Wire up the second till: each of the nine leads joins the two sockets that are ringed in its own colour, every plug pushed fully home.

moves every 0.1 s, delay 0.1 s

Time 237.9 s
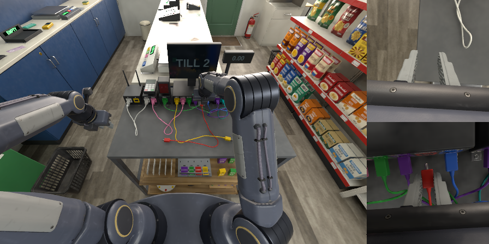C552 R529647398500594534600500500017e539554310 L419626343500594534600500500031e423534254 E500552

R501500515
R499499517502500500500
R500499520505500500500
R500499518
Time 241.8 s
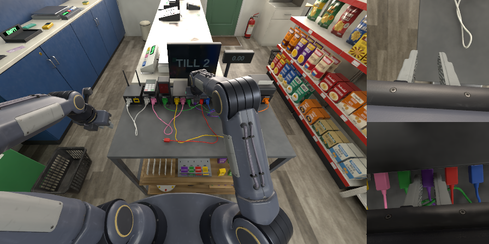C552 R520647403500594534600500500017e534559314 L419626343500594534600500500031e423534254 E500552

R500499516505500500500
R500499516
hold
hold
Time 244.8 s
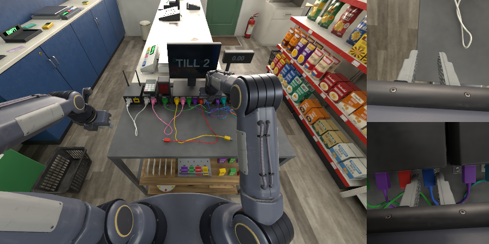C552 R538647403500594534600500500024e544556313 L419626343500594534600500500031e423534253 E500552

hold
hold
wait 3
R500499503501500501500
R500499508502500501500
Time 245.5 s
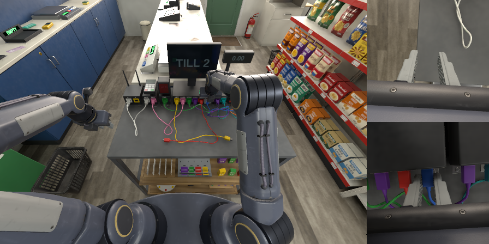C552 R538647403500594534600500500017e544556313 L419626343500594534600500500031e423534253 E500552

R500499512503500500500
R500499515504500500500
R500499516505500500500
hold
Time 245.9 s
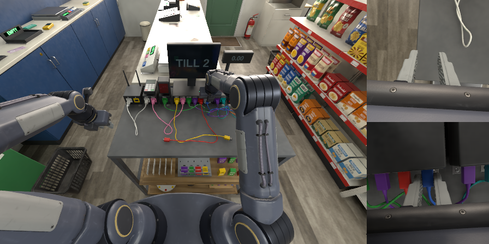C552 R538647404500594533600500500017e545557316 L419626344500594534600500500031e423534255 E500552

hold
R500499507503500500500 L511502502500504500500
R500499500501500500510 L524503502500509500500
R500499499501500501509 L540504502500515500500
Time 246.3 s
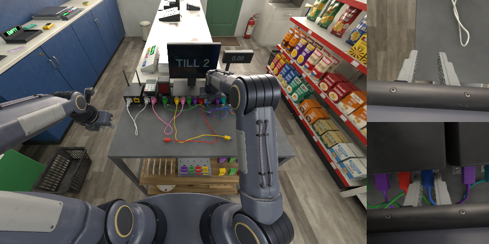C552 R538647404500594533600500500017e544557315 L422627343502594534600500496031e423534254 E500552

R500498499 L550504501500519500500
R501489495501500500500 L558505499500522500500
R502478490 L561505499500524500500
R513473481 L561505499500524500500
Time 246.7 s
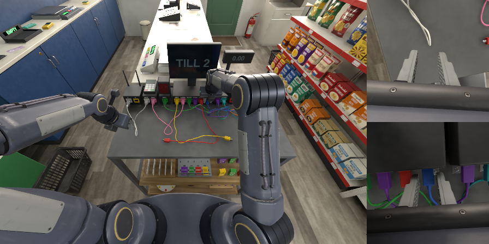C552 R538646402500594534600500500026e545555312 L440629343510594533596500472031e422535257 E500552

R527475472 L561505500500524500500
R540482466e523476471 L561506500500524500500
R548489464500500500503e527479471 L562506501500523499500
R551493463e530482471 L561506501500523499500
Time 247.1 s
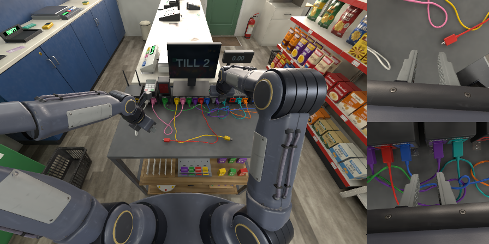C552 R548636392500594534600500500026e552545302 L466631344520594527580500440031e423536268 E500552

R552493462 L561506500500524500500
R552494462 L561506500501524500500
R552493462500500500504 L561506500501524499500
R551493462 L561505500500524499500
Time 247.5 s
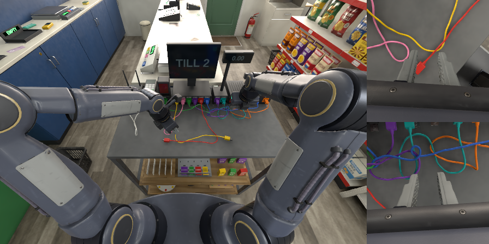C552 R572633374500594535600500500030e565538288 L496635344529594517551500414031e429539285 E500552

R551493461 L561505500500524500500
R550493462 L560506500500523500500
R551493462 L560506500500523499500
R551493462 L561506500500524499500
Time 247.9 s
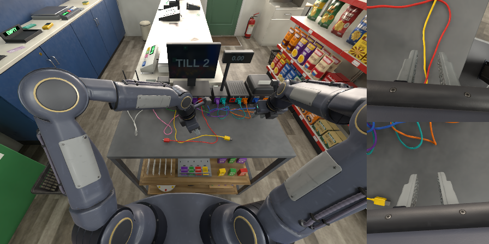C552 R594630358500594535600500500030e576536274 L521637345533594506518500402031e440546302 E500552

R551493462499500500503 L560506500501524499500
R548493464 L557506500501522500500
R545493466 L552505500500520500500
R536495472 L542504500500517499500
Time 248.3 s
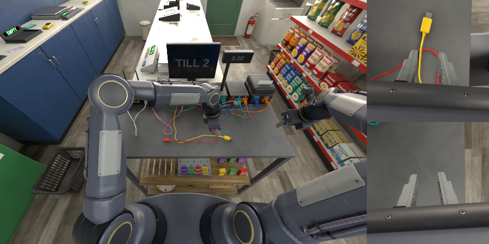C552 R613628345499594534600501500030e581535264 L544640345533594496487500401031e458558315 E500552

R525496480 L528502500500512499500
R511497490 L513500500
R503498496
L499499499501500499500
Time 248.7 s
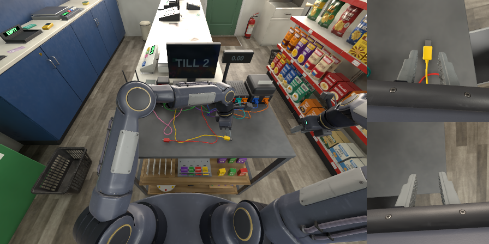C552 R625626336499594534600501500033e581535261 L557641345532594489469499405031e469566320 E500552

hold
hold
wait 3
R498499499 L498499499
R497499499
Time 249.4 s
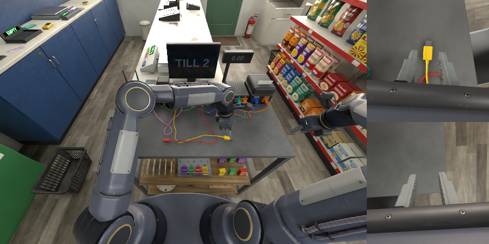C552 R625626336499594534600501500033e582535261 L557641345533594489469500405031e469566320 E500552

hold
hold
hold
L499507499500499500497
L499516499
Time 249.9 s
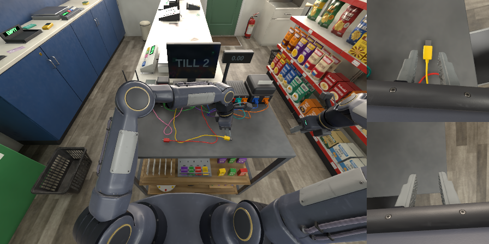C552 R624626336499594534600500500033e582535261 L557641345533594489469500405031e469566320 E500552

L499522499500499500500
L499523499500499500500
L499521499
L499517499
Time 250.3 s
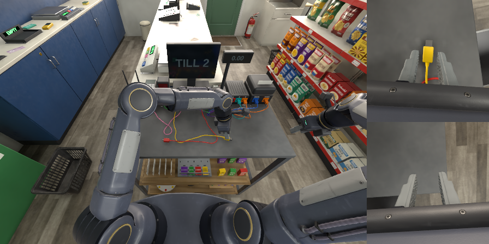C552 R624626336499594534600501500033e582535261 L557650345533594490470500405028e470569321 E500552

L499509499
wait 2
L499499499500500500472
hold
L499499499
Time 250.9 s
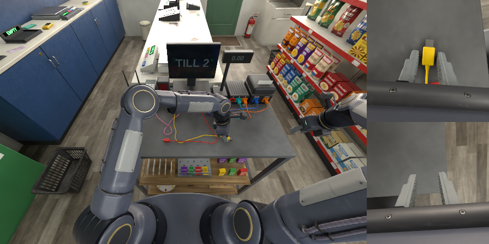C552 R624626336499594534600501500033e582535261 L557655345533594490471500404028e471571323 E500552

hold
hold
hold
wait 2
L499488499
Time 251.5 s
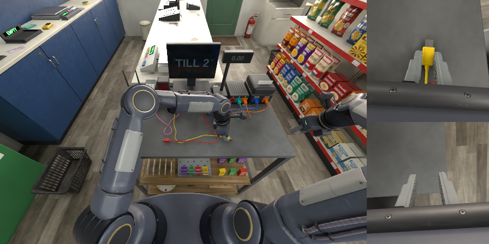C552 R624626336499594534600501500033e582535261 L557655345532594490471500404017e471571322 E500552

L498475500500499500500
L494461502500496500500e490485493
L486455506500492500500
R499499499 L472460514500483500500
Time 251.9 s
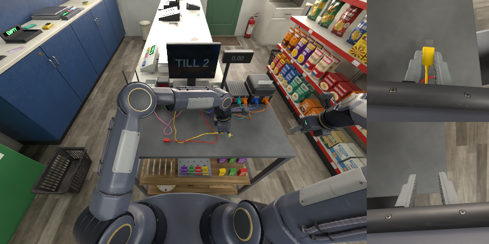C552 R624627336499594534600501500033e581535261 L556645345533594491473500404017e468567320 E500552

L459467521500475500500
L450476526500470500500
L445481528500467500500
L444487525500467500500
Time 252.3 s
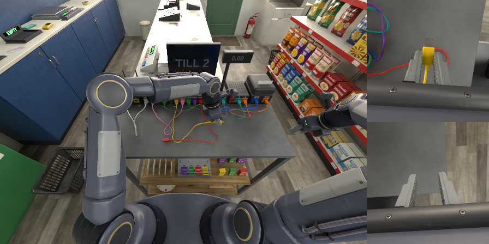C552 R624627336499594534600501500033e582535261 L541631354534594502506500400017e456555313 E500552

L442489524500467500500
L441493522500468501500
L438496520500468501500
L439499517500470500500
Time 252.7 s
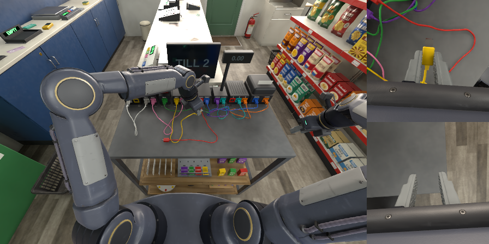C552 R624627336499594534600501500033e582535261 L516627365529594518553500415017e445547304 E500552

L438500516500471500500
L437502516500472500500
L438504515500473500500
L437506516500475501500
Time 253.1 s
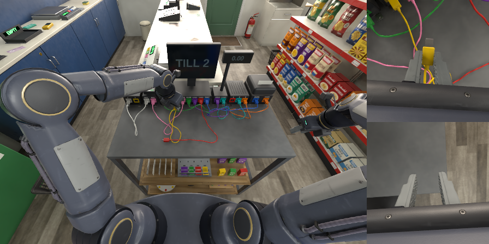C552 R624627336499594534600501500033e582535261 L494627372520594527581499441017e438543296 E500552

L439508517500478501500
L438510518501480501500
L440511517501483500500
L440512519500485500500
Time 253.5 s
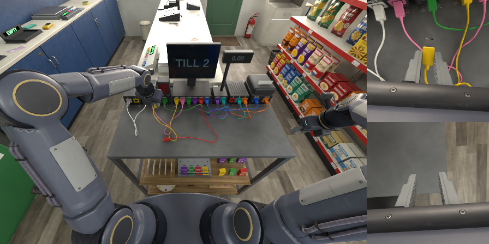C552 R624627336499594534600501500033e582535261 L464631380508594533597500477017e433543294 E500552

L443515519500488500500
L448521519500490500500
L457526517501493500500
L472525513501496501500
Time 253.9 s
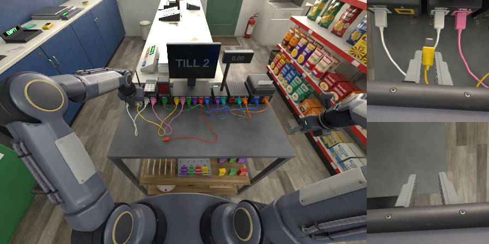C552 R624627336500594534600500500033e582535261 L440638389502594534600500496017e428548300 E500552

L484521509
L494512504500499500500
hold
hold
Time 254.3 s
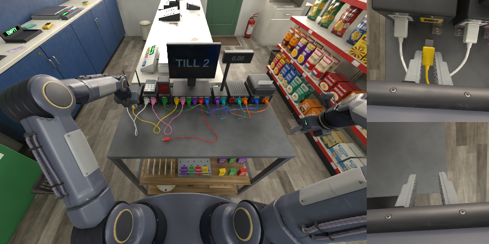C552 R624627336500594534600500500033e582535261 L432647393500594534600500500017e426553305 E500552

hold
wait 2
L501500499
hold
hold
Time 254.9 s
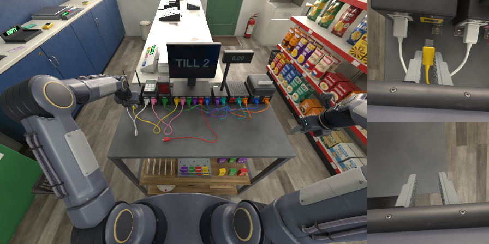C552 R624627336500594534600500500033e582535261 L432647393500594534600500500017e426553305 E500552

hold
L500500507502500500500
L500500514503500500500
L500500516
L500500515502500500500
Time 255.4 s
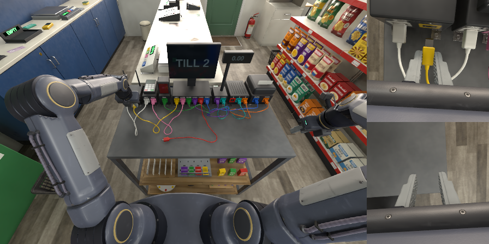C552 R624627336500594534600500500033e582535261 L432647396500593536600500500017e427554307 E500552

L500500514
L499499514502500500500
L500498516503501500500
L500498518505501500500
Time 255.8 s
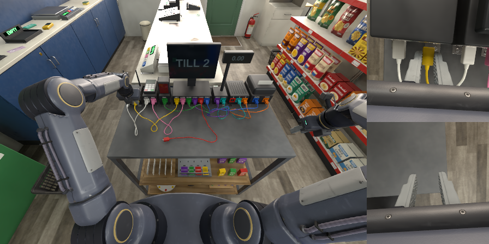C552 R624626336500594534600500500033e582535261 L432648402500593537600500500017e427558311 E500552

L500498517505500500500
hold
hold
R488501502500497500500 L500498506503500500500e496501499
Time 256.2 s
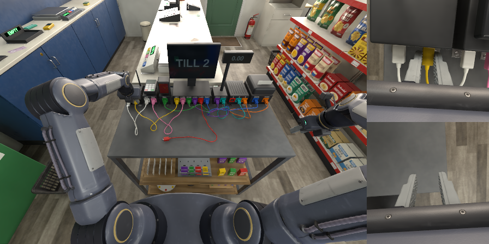C552 R624626336500594534600500500033e582535263 L432648405500593537600500500017e427559314 E500552

R475503503500492500500 L500498500501500500510
R459504503500486500500 L500498499501500500509
R448504502500481500500 L501497499
R442504501500479500500 L501490496
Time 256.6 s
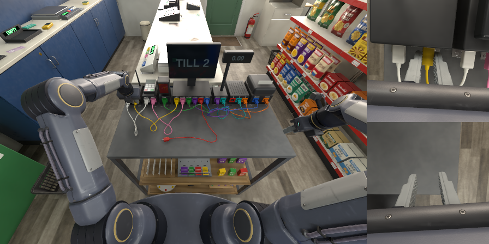C552 R617627337497594534600501508033e582535258 L432647403500593536600500500017e426559311 E500552

R438504501501478500500 L499481490
R437505501501478500500 L496473480
R437505502500478500500 L493472469
R437505502500478500500 L488477457499500500500
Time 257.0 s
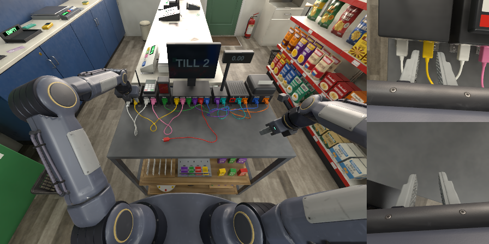C552 R589630338486594531591500542033e581534254 L432641399500593537600500500026e426554306 E500552

R436506502500477501500 L484485448499500500503
R438506501500478501500 L483489445499500500500
R438505502500478500500 L482490445498500500505
R437505502500478500500 L482489444
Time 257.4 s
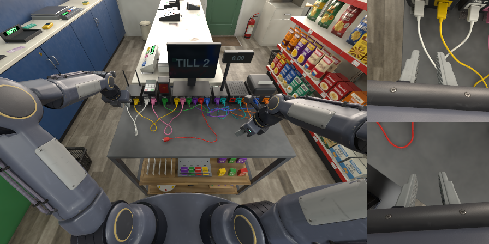C552 R565632339477594525574500567033e580534260 L427634382500593537600500500026e422543288 E500552

R436506503500477501500e484500530 L482489444
R437506502500477501500 L483489446
R438505502500478501500 L485491450498500500500
R437505502500478501500 L488492460
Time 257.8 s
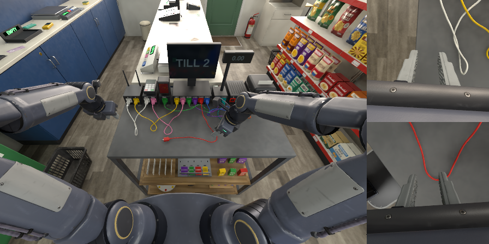C552 R535635341470594515545500589033e574534272 L418629356500593536600500500031e421536266 E500552

R437506502501477500500 L492494472
R439506503501478500500 L496498487
R439505502500478501500 L499499495
R440505502500479501500
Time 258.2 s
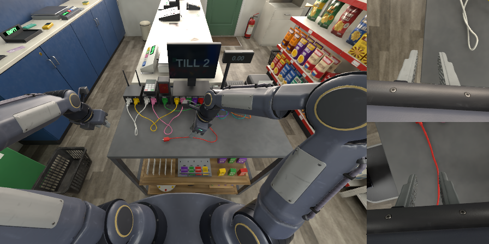C552 R511638342467594506517500599033e563537287 L415626344500594535600500500031e422535255 E500552

R445505501500480501500
R456503501501484501500e472512521
R470502501501489501500
R485500500500494500500
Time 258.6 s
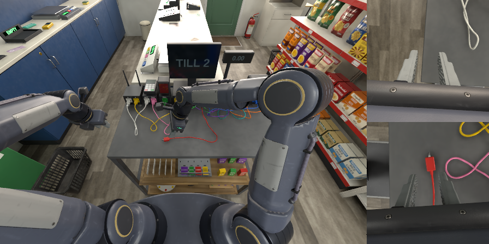C552 R487640343466594495486501599033e551543299 L414626344500594534600500500031e422534255 E500552

R496500499500498500500
hold
hold
hold
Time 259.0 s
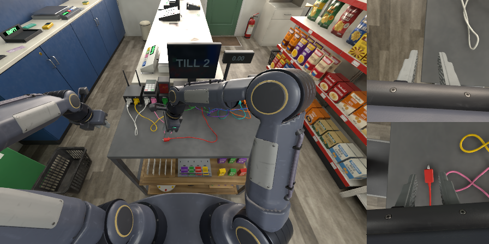C552 R481641343467594492479500598033e548545300 L414627344500594534600500500031e422534255 E500552

hold
R502499500
R503499500
hold
hold
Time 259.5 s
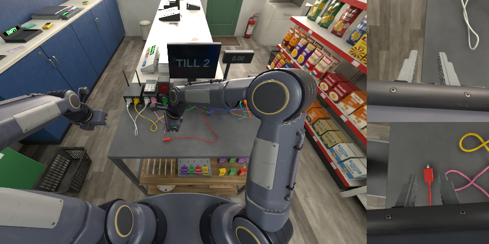C552 R481641343467594493479500598033e548544300 L414627344500594534600500500031e422535255 E500552

hold
R501508499500500500495
R502517499500501500500
R502524499
R501526499
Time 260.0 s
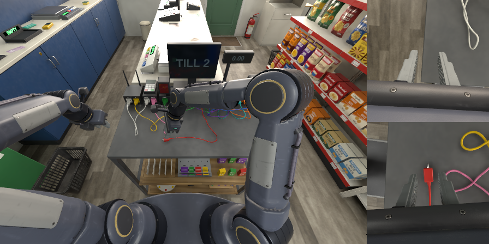C552 R482644344467594493480500598028e548546302 L414627344500594534600500500031e422535255 E500552

R501524499
R501518499
R501509499
R501502499
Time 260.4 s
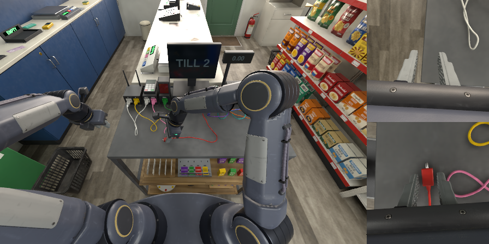C552 R482654343467594493480500598028e546549306 L414627344500594534600500500031e422534255 E500552

hold
R501499499500500500472
hold
hold
hold
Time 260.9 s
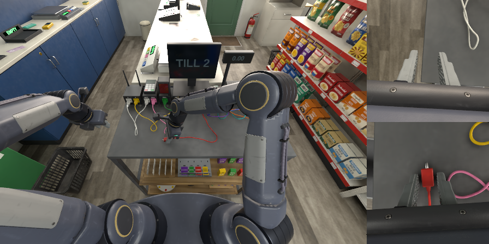C552 R482655343467594493480500598028e546550307 L414627344500594534600500500031e422534255 E500552

hold
hold
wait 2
R501488499
R502475499501501500500
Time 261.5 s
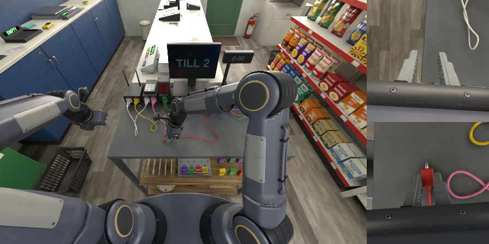C552 R482655343467594493480501598017e546550307 L414627344500594534600500500031e422534255 E500552

R507461502501504500500
R515455506500509500500
R531459513500518501500
R545470519500527500500
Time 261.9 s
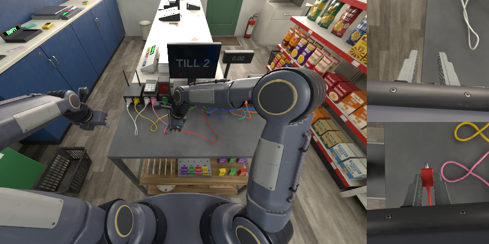C552 R486638346466594497490499599017e550543299 L414627344500594534600500500031e422534255 E500552

R555478524499533500500
R557484526499534500500
R560488528500535500500e512493481
R559491527500533500500
